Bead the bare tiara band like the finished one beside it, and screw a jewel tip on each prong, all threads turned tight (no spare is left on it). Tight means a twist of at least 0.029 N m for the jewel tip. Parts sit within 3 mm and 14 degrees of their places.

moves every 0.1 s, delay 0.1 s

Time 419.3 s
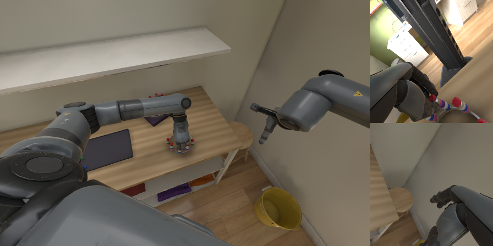C551 R574606330500600500561500579096t517487622i529606623m506607625r482607621e621546246 L490655342500600500477500597005t516466623i525441625m506447624r486457557e420581320

L499500500t500498500i500501500m500500499
Lt500501500i500499500m500499500
Lt500501500i500499500
L500501500500497500500t500502500i500498500m500498501
L500503500500484500500t500503500i500498500m500497501
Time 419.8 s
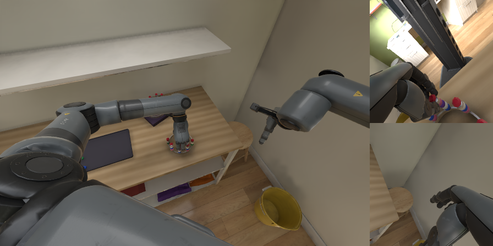C551 R574606330500600500561500579096t517487622i529606623m506607625r482607621e621546246 L490655342500600500476500597008t516467624i525439625m506446624r486457557e420581320

L500505500500469500500t500506500i501494500m500490501r500501502e479498489
L500503500500457499500t501504500i500496500m500490500r500501505e469495483
L499501500501450499500t501502500r500501505
L499500500501447499500r500501505
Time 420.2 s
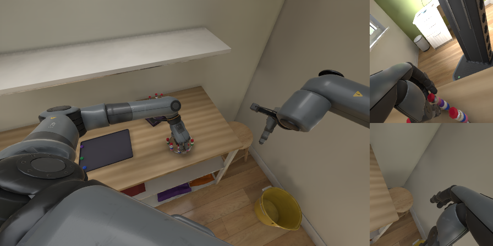C551 R574606330500600500561500579096t517487622i529606623m506607625r482607621e621546245 L490657342499600500431500573020t516472624i525434625m506437624r487458560e411581315

L500499500501448499500i500501499r500501505
L500498500500452499500r500501505
L501498499500456499500e478503473
L502499499501458499500
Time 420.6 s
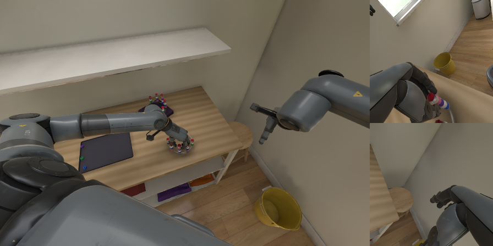C551 R574606330500600500561500579096t517487622i529606623m506607625r482607621e621546246 L489657343498600499400499505021t517472624i525435624m506435624r487460566e397577305

L502499498501458499500e490530462
L502498498501457499500
L501498499501452499500
L501498501502448500500
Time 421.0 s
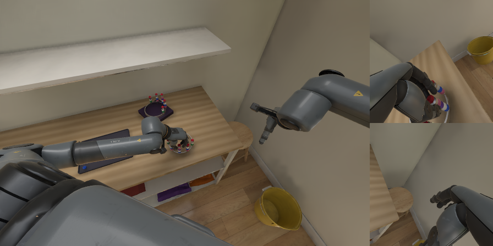C551 R574606330500600500561500579096t517487622i529606623m506607625r482607621e621546246 L490657342500600499418499443021t517472624i525435624m506435624r487460567e393589289

L500498501502446501500
L500498501501446500500
L501498500501446500500e553539475
L501499500501446501500
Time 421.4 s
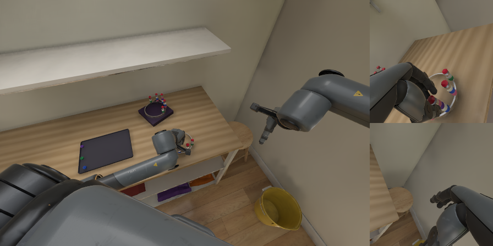C551 R574606330500600500561500579096t517487622i529606623m506607625r482607621e621546246 L489656342501600499485499401021t517472624i525435624m506435624r487460567e407612269

L501499500500446501500e562525493
L502499500500448501500
L502498500500455501500e551510506
L502499499500465501500
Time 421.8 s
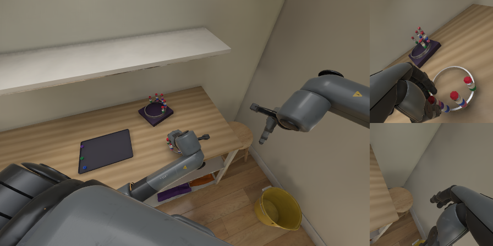C551 R574606330500600500561500579096t517487622i529606623m506607625r482607621e621546246 L489657342501600500559499420021t517472624i525435624m506435624r487460567e433623265

L501499499500481501500
hold
hold
hold
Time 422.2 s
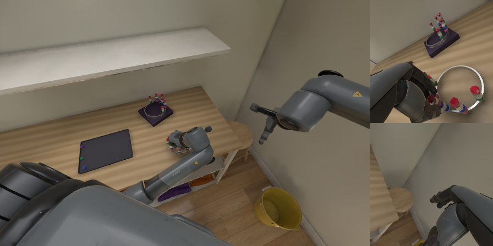C551 R574606330500600500561500579096t517487622i529606623m506607625r482607621e621547246 L489657342500600500577500436021t517472624i525435624m506435624r487460567e443624266

L500500500t500499500i500499500
L499499500t500494500i500504500m500504500
L498499500
Lt500495500m500504500
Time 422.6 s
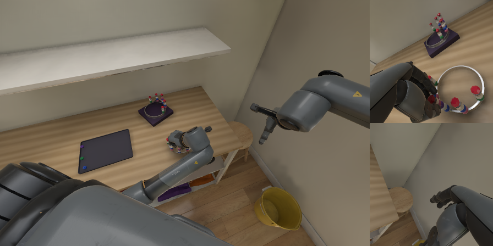C551 R574606330500600500561500579096t517487622i529606623m506607625r482607621e621547246 L489656342500600500577500436016t517469624i525436624m506437624r487460567e443624266

Lt500495500i500504500m500504500
L500501500t500500499i500504500m500504500
Li500504500m500504500
Li500499500m500505500
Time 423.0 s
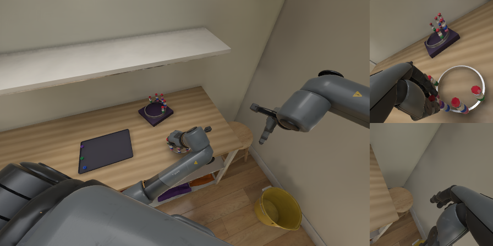C551 R574606330500600500561500579096t517487622i529606623m506607625r482607621e621547246 L489657342500600500577500436009t517467624i525440625m506441624r487460567e443624266

Lt501494499i500501499m500500499r500500499
Lt501491498m500500499r500500497
L500500500500502500500t500493499m500499499
L500501500500514500500t500495499r500500497
